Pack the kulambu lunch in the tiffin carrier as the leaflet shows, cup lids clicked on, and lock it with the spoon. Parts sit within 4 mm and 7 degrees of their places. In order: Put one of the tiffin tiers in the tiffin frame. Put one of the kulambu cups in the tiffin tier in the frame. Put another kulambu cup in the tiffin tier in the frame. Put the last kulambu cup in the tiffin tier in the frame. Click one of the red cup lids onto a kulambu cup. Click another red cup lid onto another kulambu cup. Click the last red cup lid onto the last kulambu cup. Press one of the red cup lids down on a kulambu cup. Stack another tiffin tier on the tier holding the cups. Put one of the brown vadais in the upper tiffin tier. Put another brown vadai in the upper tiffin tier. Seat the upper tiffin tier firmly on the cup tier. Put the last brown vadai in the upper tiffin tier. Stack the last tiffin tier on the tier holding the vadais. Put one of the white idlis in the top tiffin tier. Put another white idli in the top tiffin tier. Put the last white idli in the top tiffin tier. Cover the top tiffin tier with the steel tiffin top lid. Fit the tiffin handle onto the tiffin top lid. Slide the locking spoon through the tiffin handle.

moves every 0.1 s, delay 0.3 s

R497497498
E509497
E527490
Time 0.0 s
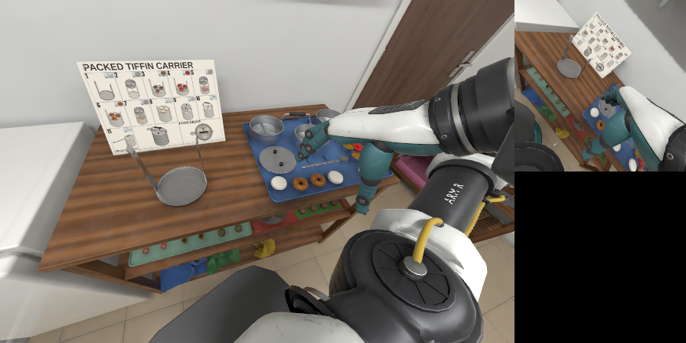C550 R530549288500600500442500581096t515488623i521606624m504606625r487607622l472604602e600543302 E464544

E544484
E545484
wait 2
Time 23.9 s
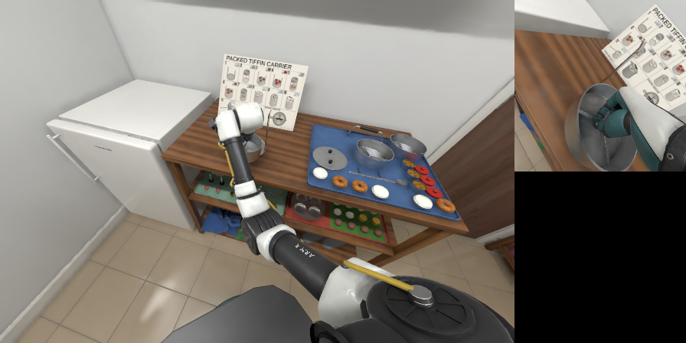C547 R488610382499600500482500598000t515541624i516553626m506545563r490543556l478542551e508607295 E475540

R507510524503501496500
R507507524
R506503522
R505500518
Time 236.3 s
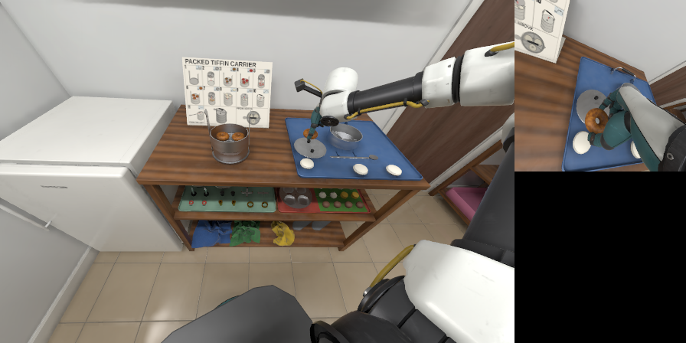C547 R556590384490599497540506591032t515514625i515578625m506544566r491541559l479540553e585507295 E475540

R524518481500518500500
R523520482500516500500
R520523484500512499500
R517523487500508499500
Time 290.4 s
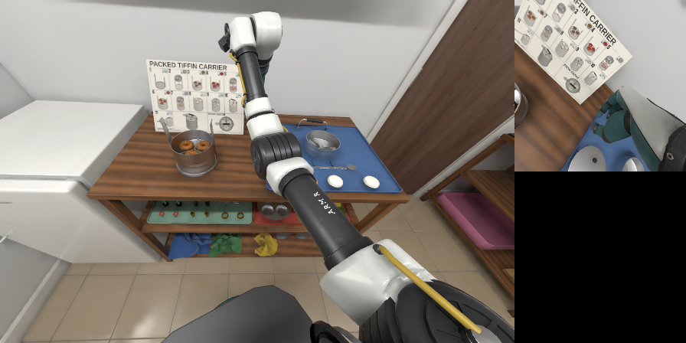C547 R499570404501600491483509598004t515533624i516560625m506543574r490540566l479539560e513563319 E475540

R533510506501519499500
R534510505502519499500
R534511504502519499500
R535511503501519499500
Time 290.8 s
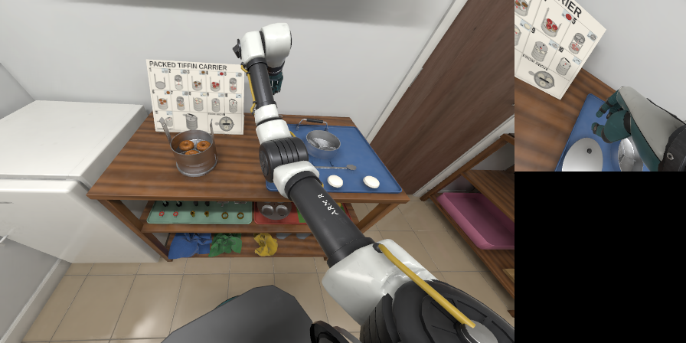C547 R513574408500600493512507599004t515533624i516560625m506543574r490540566l479539560e518567320 E475540

R536512502501519499500
R537512501502520499500
R538512500502520499500
R539514498501519499500
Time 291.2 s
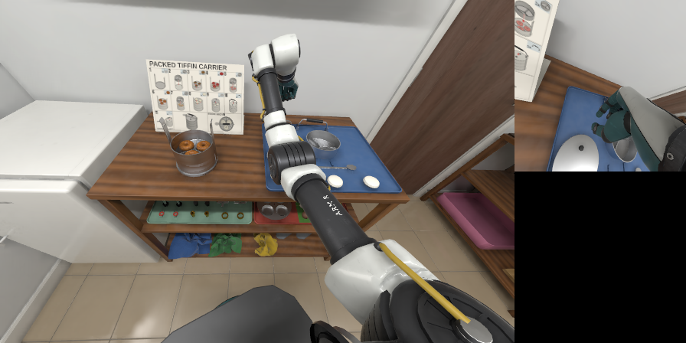C547 R527579410499600495539505592004t515533624i516560625m506543574r490540566l479539560e523570321 E475540

R541515497501519499500
R544515495501520499500
R546516493501519499500
R548518491501519499500
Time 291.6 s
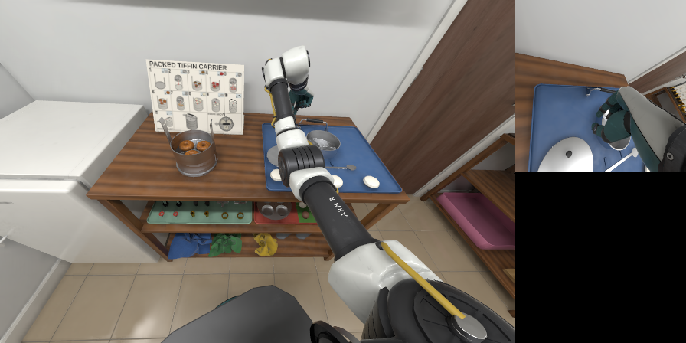C547 R544586411499600497563503577004t515533624i516560625m506543574r490540566l479539560e530573321 E475540

R546518489502517499500
R542516489501514499500
R533513490501510499500
R522509493501506499500
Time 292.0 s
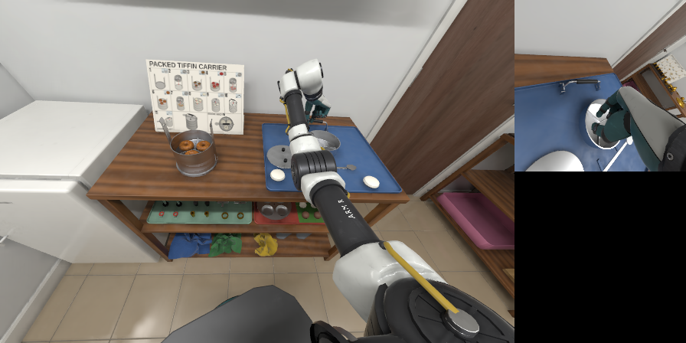C547 R563594409499600499582502557004t515533624i516560625m506543574r490540566l479539560e539576321 E475540

R510504496500503499500
R503499497
hold
R500498498
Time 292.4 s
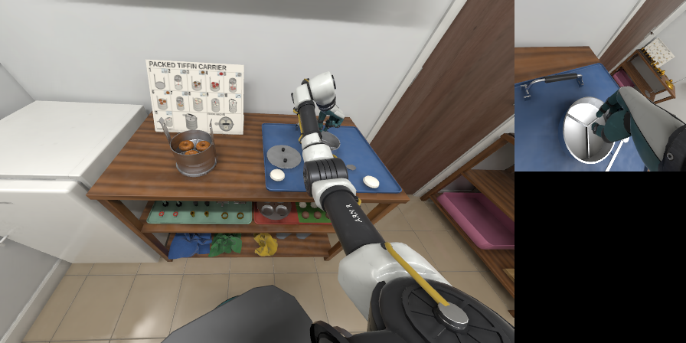C547 R577600406500600500590500543004t515533624i516560625m506543574r490540566l479539560e546581319 E475540

hold
hold
hold
R499508498
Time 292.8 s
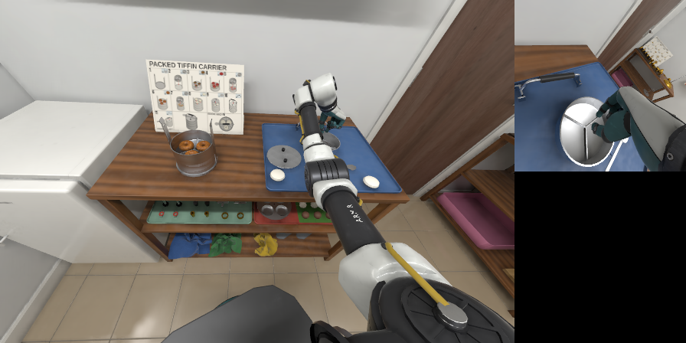C547 R578601405500600500591500542004t515533624i516560625m506543574r490540566l479539560e547580319 E475540

R499518498
R499524498
R500523499
R500522499
R500519498
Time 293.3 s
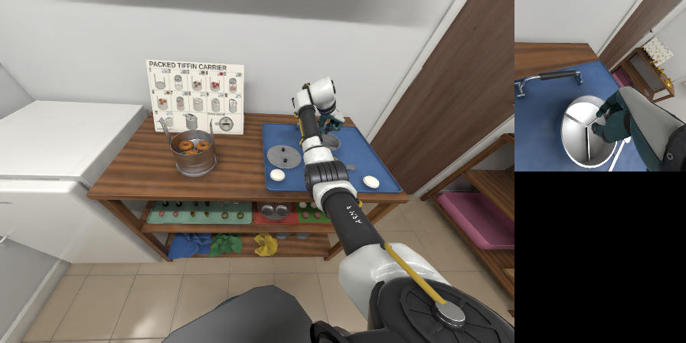C547 R578605405501600500591500542004t515533624i516560625m506543574r490540566l479539560e547582318 E475540

R499515498
R499512498
R499509498
R500505498
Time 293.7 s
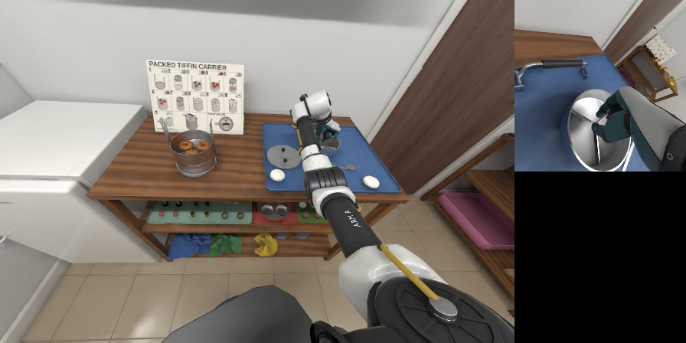C547 R578615405500600500591500542004t515533624i516560625m506543574r490540566l479539560e548586316 E475540

R500502498
hold
hold
Rt500504500i501495500
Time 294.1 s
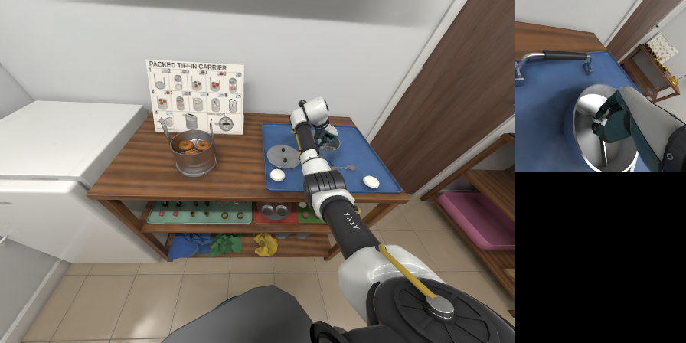C547 R578619405500600500591500542004t515533624i516560625m506543574r490540566l479539560e548588315 E475540

hold
Rt500504500
Rt500504500i501494500
Ri500495500
Rt499500500
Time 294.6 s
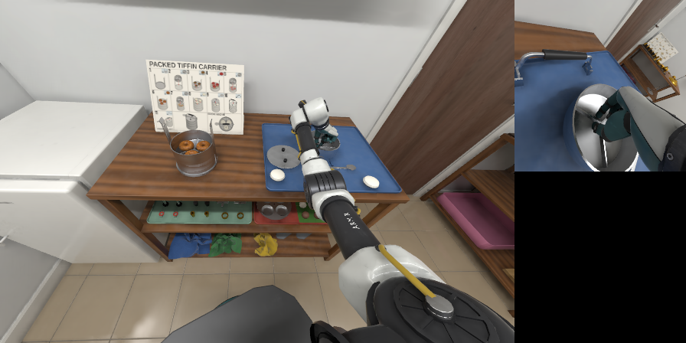C547 R579620405501600500591499542001t515534624i516559626m506543574r490540566l479539560e548588315 E475540

Rt500505498i500494497m500500499r500500499l500500499
R499498498t501510496i502490495m500500497r500500497l501500497
Rt502513495i503487494
Ri502488495m500500497r500500497l501501497
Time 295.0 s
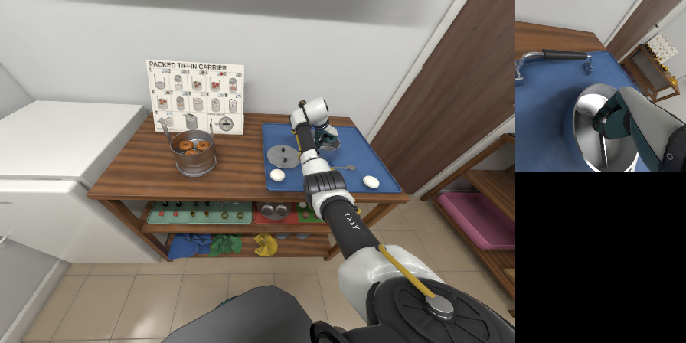C547 R578620405501600500591499542000t515538624i516554626m506543574r490540566l479539560e548588316 E475540

R499498499t501512496m500500497r500500497l501500497
R500499499m500500497
R500499498m500500497r500500497l500500498
Rm500500497r500500497l500500498
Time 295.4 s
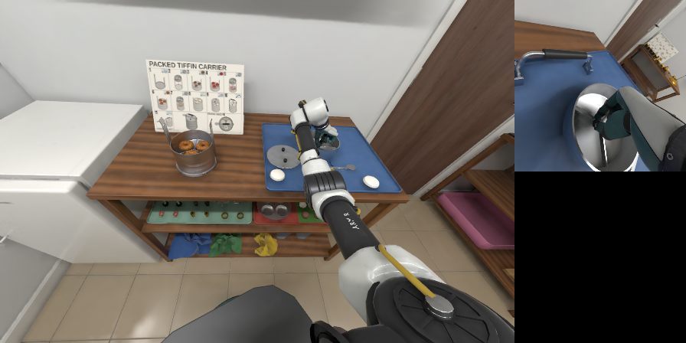C547 R578620405501600500591500542000t516539623i518552625m506543571r491540563l479539557e548588315 E475540

hold
Rm500500497r499501497l500501498
R500500498
hold
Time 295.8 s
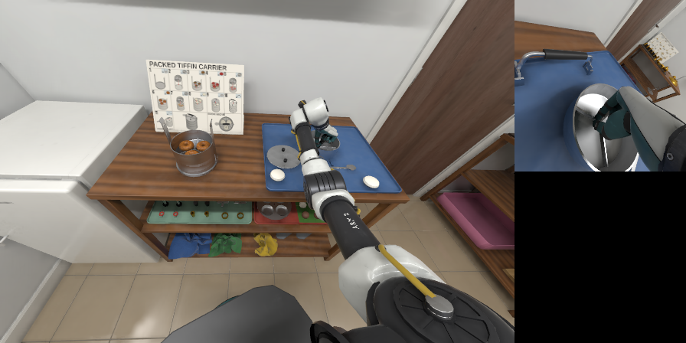C547 R578620405501600500591499542000t515539624i517552625m507544566r491540559l479539553e548588315 E475540

Rm500501498r500501499l500501499
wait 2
R496489497500499500500r500502499l500501499
R490481495500497500500
R475477492501491500500
R462479488500486500500
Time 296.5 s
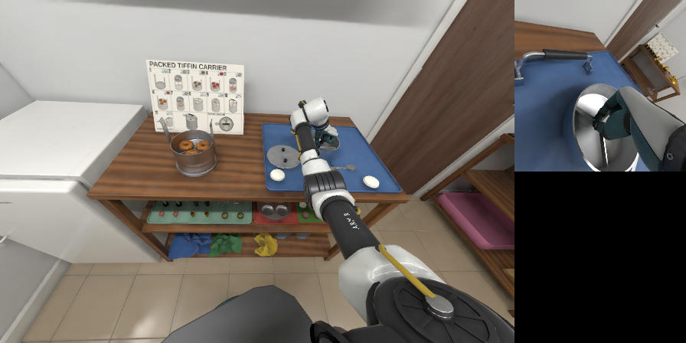C547 R578620405501600500591500542000t515539624i517552625m507545563r490541557l478541551e548588316 E475540

R456482487500483500500
R459484488500481500500
R461487489500480500500
R463488490499481501500
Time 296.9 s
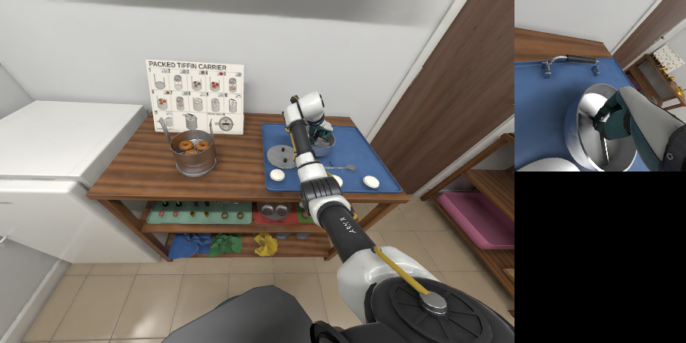C547 R569613403501600500585499553000t515539624i517552625m507545563r490543556l478542551e546593313 E475540

R463489490499481501500
R463489489500480500500
R462489488500480500500
R461489488500481500500
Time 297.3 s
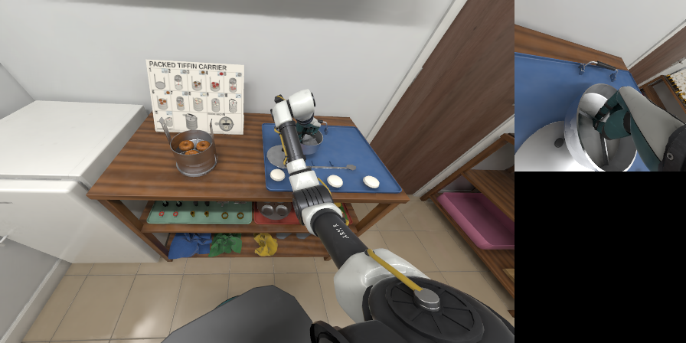C547 R550607398500600500565500576000t515539624i517552625m507545563r490543556l478542551e542599310 E475540

R459489488500482500500
R460490489500484500500
R465492490500488501500
R475495492500493501500
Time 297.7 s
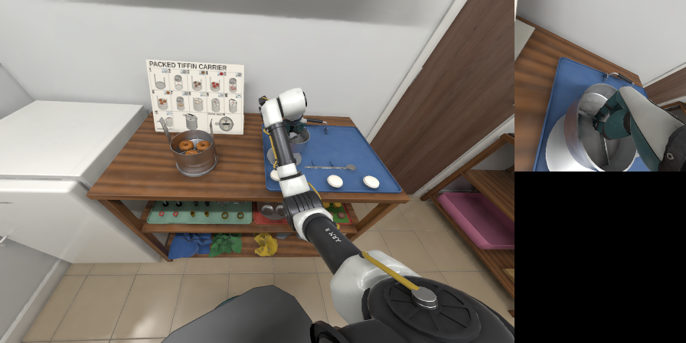C547 R534604394501600500541499591000t515539624i517552625m507545563r490543556l478542551e535602307 E475540

R487496495500497500500
R496497498500499500500
hold
hold
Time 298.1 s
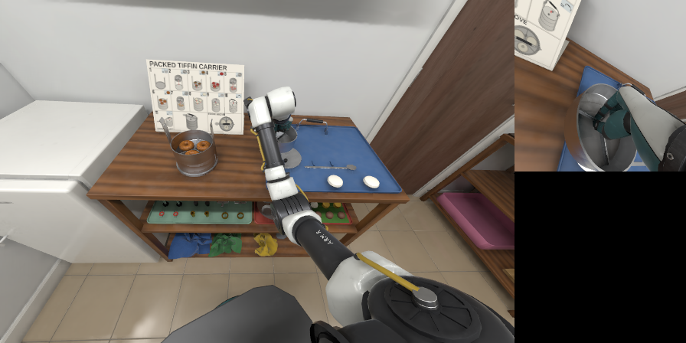C547 R522602391500600500527500596000t515539624i517552625m507545563r490543556l478542551e527603305 E475540

Rt502512495
B499507497
B497520492
B494533487
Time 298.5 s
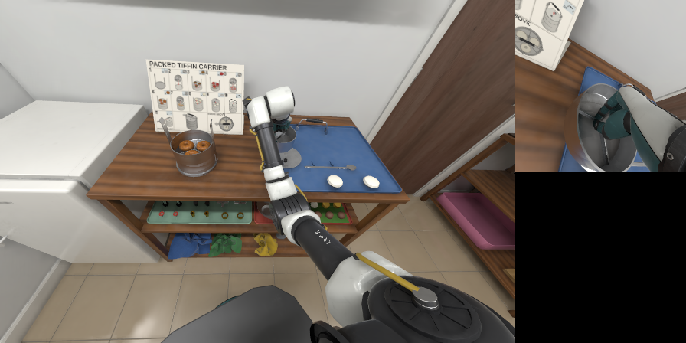C547 R521602391500600500526500597000t515539624i517552625m507545563r490543556l478542551e526603305 E475540

B492544483
B491552479
B491557476
B491558476
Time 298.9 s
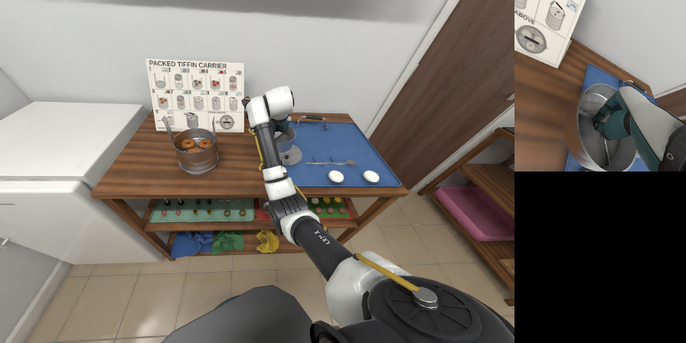C547 R520602390500600500526500597000t515539623i517552625m507545563r490543556l478542551e526603306 E475540

R501499501 B491555478
B492549480
B494540484
B496528489
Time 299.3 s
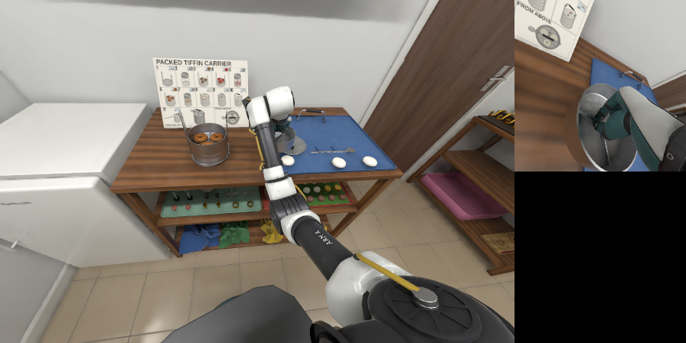C547 R521602391500600500526500597000t515539623i517552625m507545563r490543556l478542551e528603308 E475540

B497514494
hold
hold
hold
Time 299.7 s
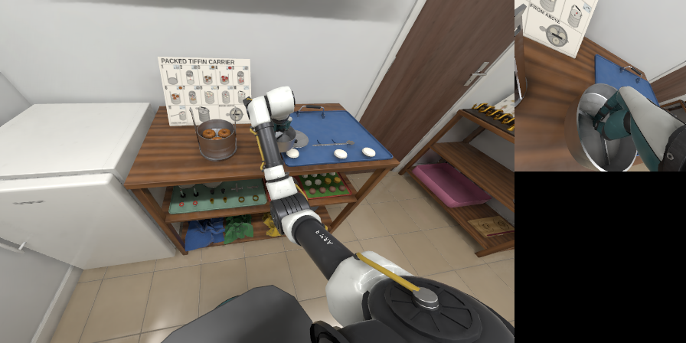C547 R522601392500600501526499597000t515539623i517552625m507545563r490543556l478542551e529603307 E475540

hold
hold
hold
hold
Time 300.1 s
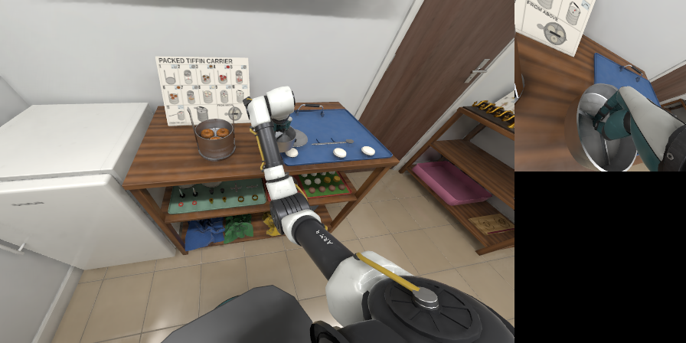C547 R521602391500600500526500597000t515539623i517552625m507545563r490543556l478542551e526603305 E475540

hold
R499488498500499500500
R497476497501497500500
R492464494502494500500t503512496
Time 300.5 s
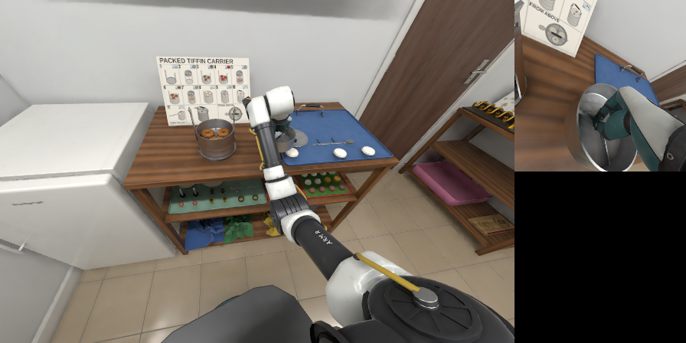C547 R521602391500600500526500597000t515539623i517552625m507545563r490543556l478542551e526603305 E475540

R486459491503491499500
R478456487504489499500
R471458484505487499500
R465463483506485499500
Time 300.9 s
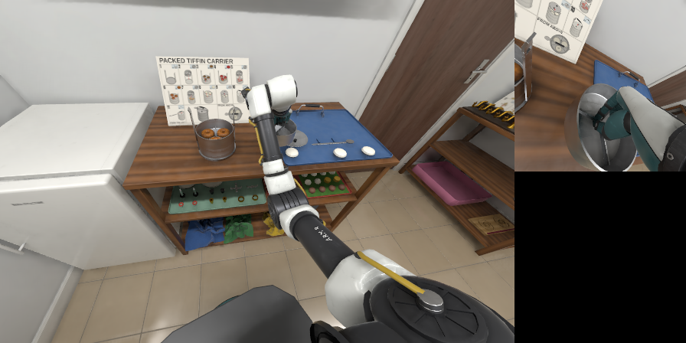C547 R520594390500600502522498598000t515539623i517552625m507545563r490543556l478542551e525599308 E475540

R461467482505484500500
R458471483503483500500
R456475484502482500500
R454481485500482500500
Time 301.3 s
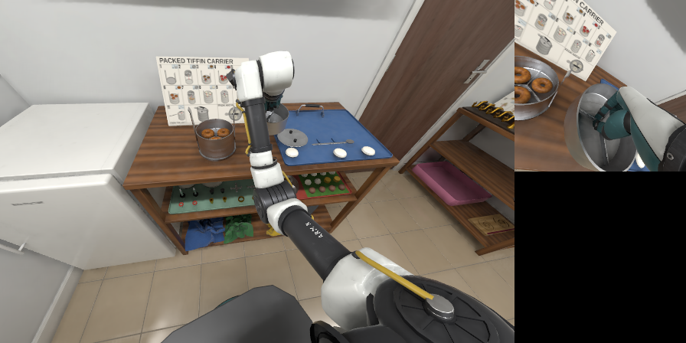C547 R507576384500600510500490600000t515539623i517552625m507545563r490543556l478542551e515593309 E475540

R452485485498482500500
R450491488497483499500
R450500490496484499500
R455514494495485498500
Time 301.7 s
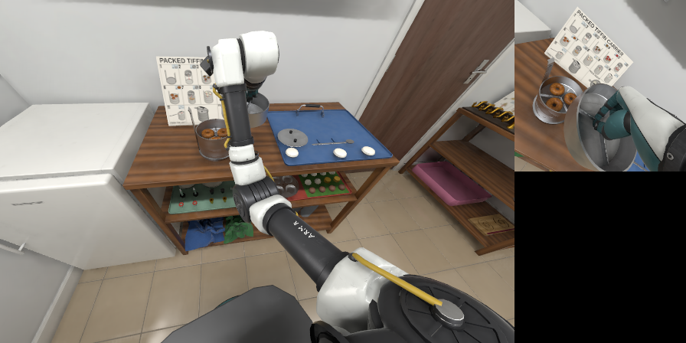C547 R488567378498599511475489596000t515539623i517552625m507545563r490543556l478542551e503587307 E475540

R463526497495486498500
R476535500496488498500
R487536501497491499500
R496529501499494500500
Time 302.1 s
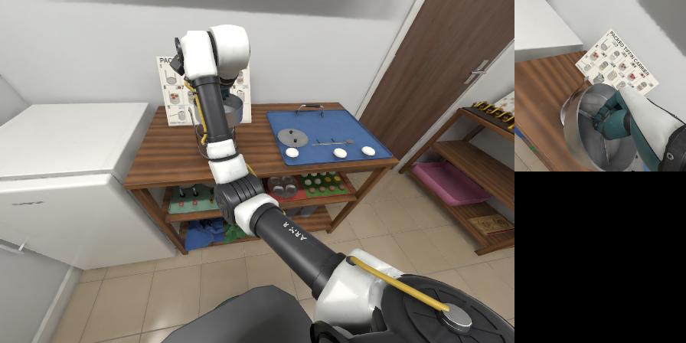C547 R470569375498600505456495589000t515539623i517552625m507545563r490543556l478542551e493582303 E475540

R500521500500496500500
R501510499
R500502499
hold
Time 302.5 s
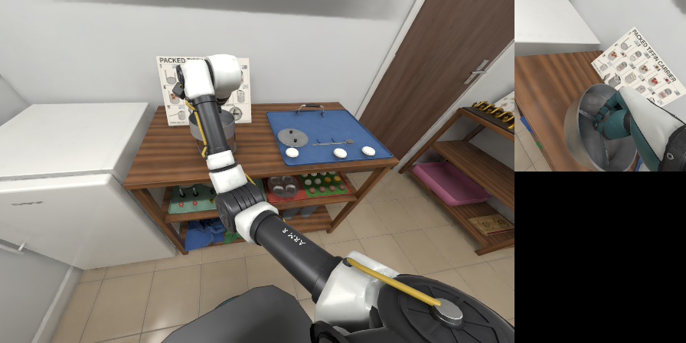C547 R464584376500600500443500582000t515539623i517552625m507545563r490543556l478542551e494587300 E475540

hold
hold
R498502506503500499500
R496506514505499497500
R495509520506499497500
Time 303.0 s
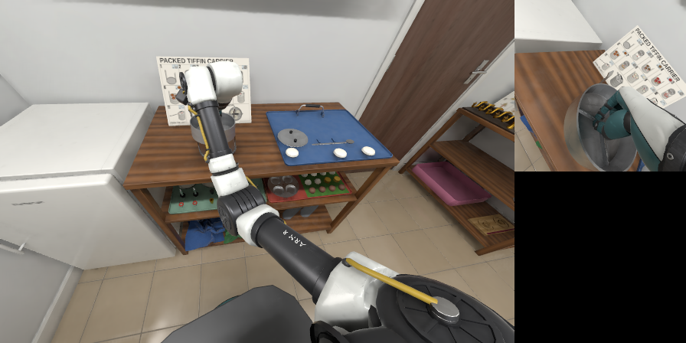C547 R464587376500600500442500582000t515539623i517552625m507545563r490543556l478542551e494589300 E475540

R494509524505499497500
R495508524
R496504522502500500500
R497500519
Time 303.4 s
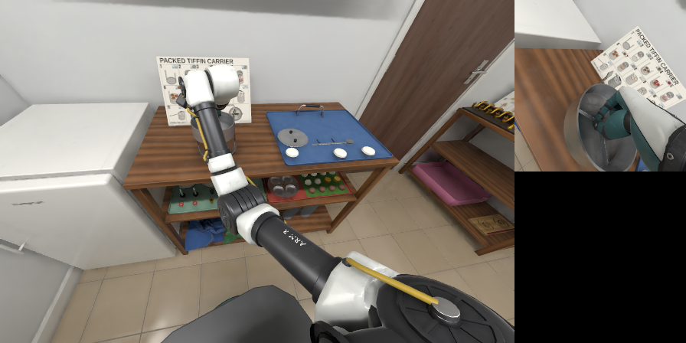C547 R463589382503600505441497581000t515539623i517552625m507545563r490543556l478542551e495589300 E475540

R497499515
R497498511
R497497507
R499498503
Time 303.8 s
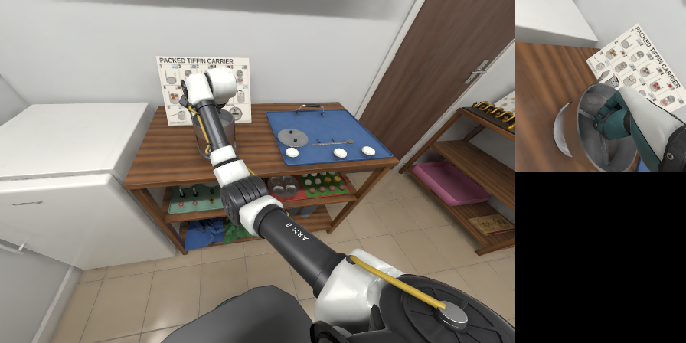C547 R461592392504600508441496581000t515539623i517552625m507545563r490543556l478542551e496584304 E475540

hold
R500501498
R499503498
R499504498
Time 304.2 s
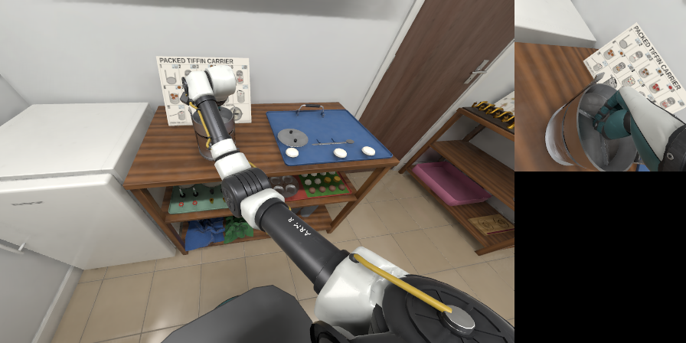C547 R460593396504600508441496581000t515539623i517552625m507545563r490543556l478542551e497580306 E475540

R499503499
hold
hold
hold
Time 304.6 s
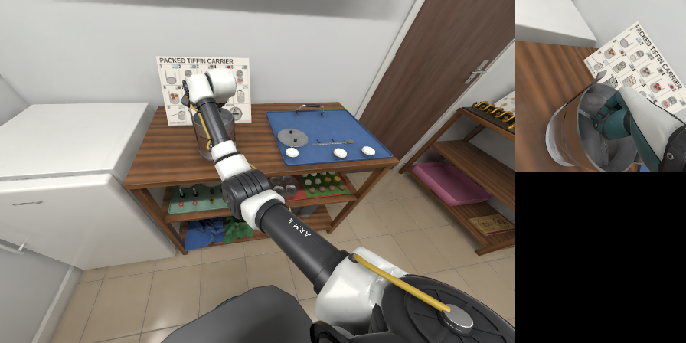C547 R460594396504600508441496581000t515539623i517552625m507545563r490543556l478542551e497582306 E475540

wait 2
R500498498t501506498i501494498
Rt500501500i500499500
Rt500498500i500502500
Rt500496500i499504500
Rt500496500
hold
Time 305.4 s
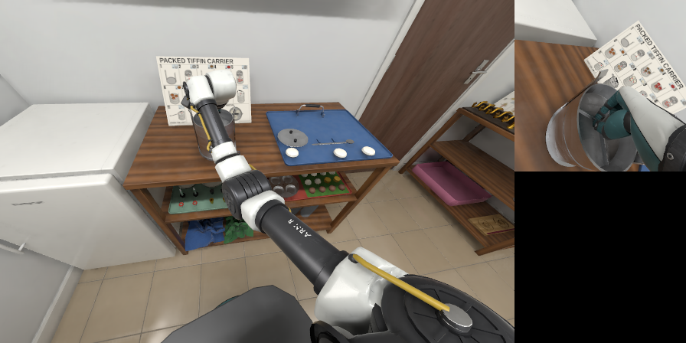C547 R460595396504600508441495581000t515539624i516553626m507545563r490543556l478542551e497582306 E475540

Rt500499500i499503500m500500502r500499502l500499501
hold
Ri500502500
Rm500499501r500500501l500500501
Ri500501500
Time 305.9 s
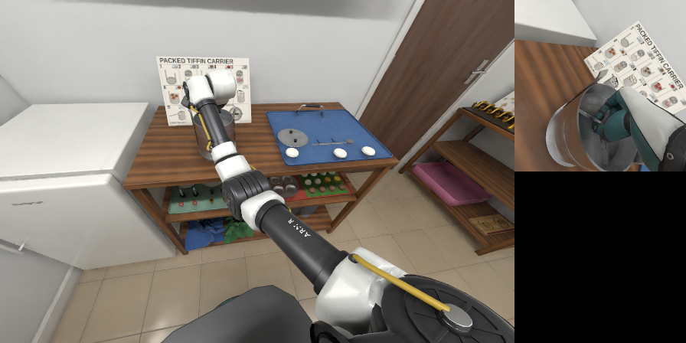C547 R460595396504600508441495581001t515535624i516557625m507545563r490543556l478542551e497582306 E475540

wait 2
R500497499t500496501i499503500m500500502r500500502l501498502
R500496499t500495501m500501504l501499503
R500493498t500496501m500500504r500497504
R499491498i500502500m500501504r500498504l500500502
R499487498i500501500m500500502l500500502
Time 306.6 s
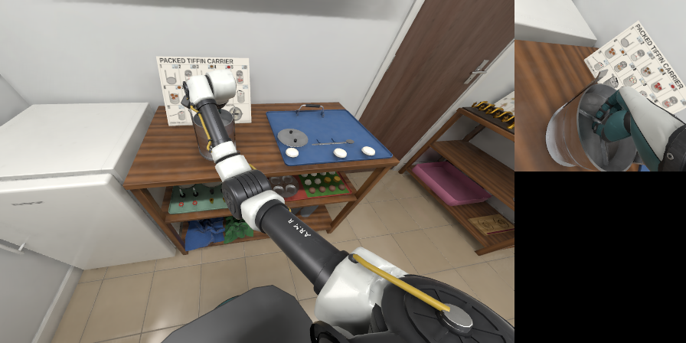C547 R460595396504600508441496581004t515533624i516560625m507544567r490542559l478540553e497582306 E475540

R500485498m499500502r500500502
R500488499m499500502r500500502l500500502
hold
Rm500500502r500500502l500500502
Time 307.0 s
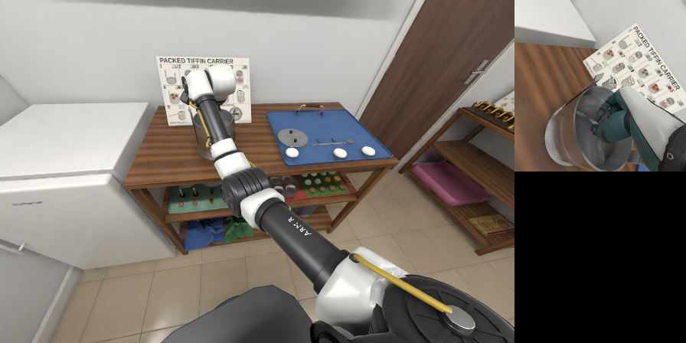C547 R460591396504600508441496581008t515530625i515563625m507544571r490540563l478540556e497580307 E475540

hold
R500496498l501499502
R500487498m500500501
R500476498t500495500i499506500
R503463498500503501500t500483500i500518500
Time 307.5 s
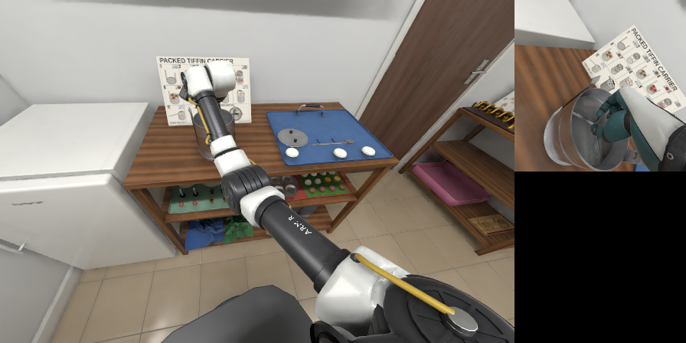C547 R460590396504600508441496581008t515530625i515563625m506544573r490540566l478540559e497579307 E475540

R509456498500507502500t500478500i500522500
R523457497499510503500i500517500
R538467496499513504500
R548481496499515504500
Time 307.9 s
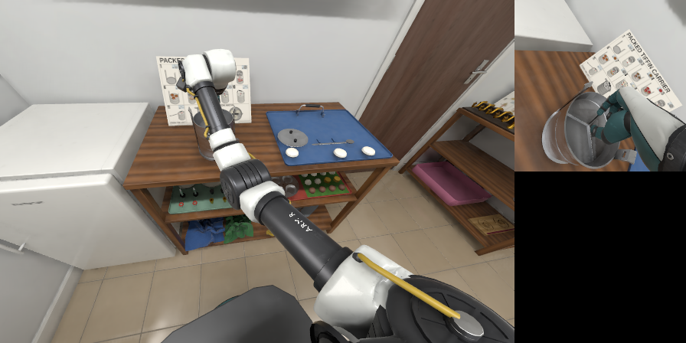C547 R461581396503600508442495582017t515525625i515569626m506544574r490540566l479539560e496574309 E475540

R551493495499516505500
R551502495499517505500
R550506495499518505500
R547510495498518505500
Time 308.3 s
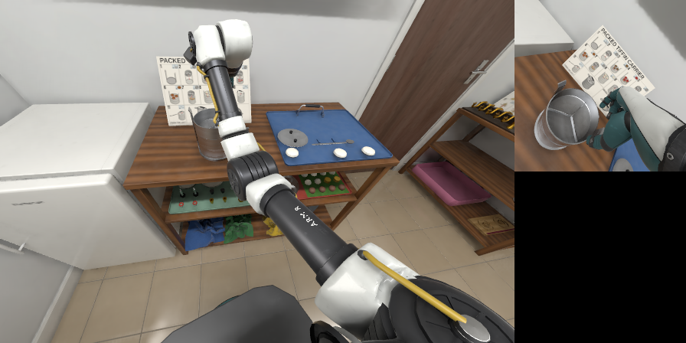C547 R475568395499600507458493591042t515508625i515586626m506544574r490540566l479539560e501572312 E475540

R545512495498518505500
R544514496499518505500
R544516496499518505500
R544518496499517505500
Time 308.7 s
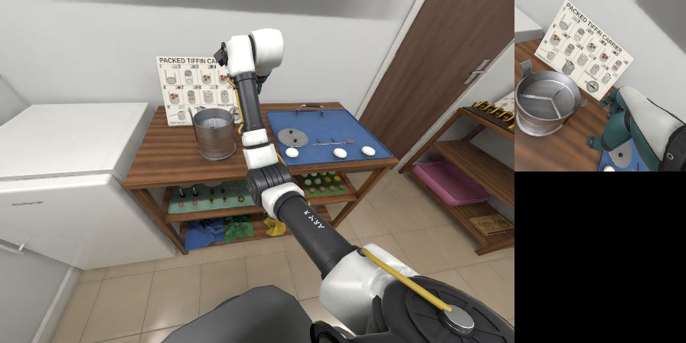C547 R495570393493599507483492598042t515507625i515586626m506544574r490540566l479539560e512582313 E475540

R544519496499517505500
R543522496499517505500
R544525496498518505500
R543529497499517505500
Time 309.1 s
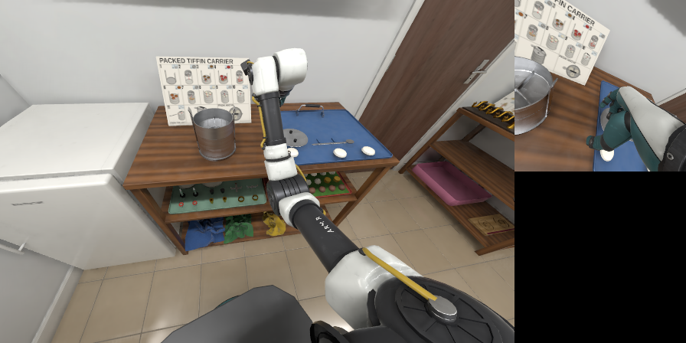C547 R514578392487599508510493599042t515507625i515586626m506544574r490540566l479539560e526592313 E475540

R541531497499515505500
R534533497499513504500
R526531498500511503500
R516527499500507502500
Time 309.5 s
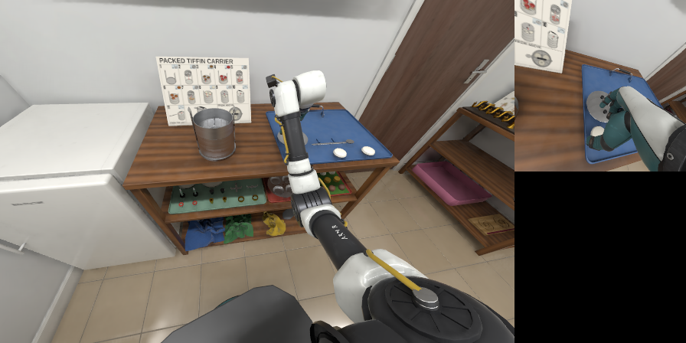C547 R532589391481598511535497594042t515507625i515586626m506544574r490540566l479539560e543601308 E475540

R508521499500504501500
R503511499
R501503499500501500500
R500498499
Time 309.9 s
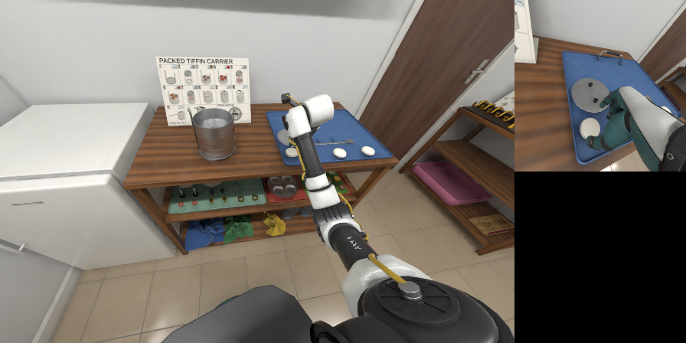C547 R544603391478597513549499587042t515507625i515586626m506544574r490540566l479539560e557606301 E475540

hold
hold
R499507499
R499517499
R499521499
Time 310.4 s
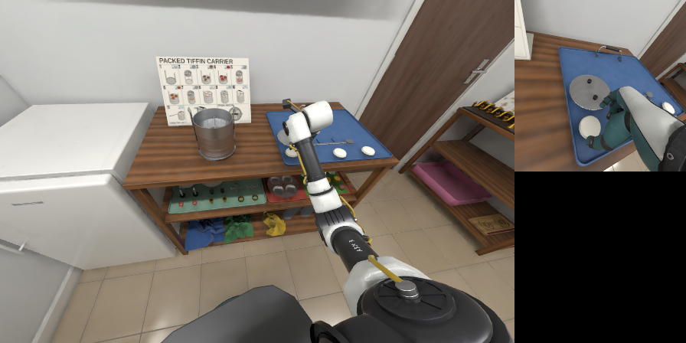C547 R545606391478597513551500586042t515507625i515586626m506544574r490540566l479539560e558608299 E475540

R499519499
R499516499
R500513498
R500509498
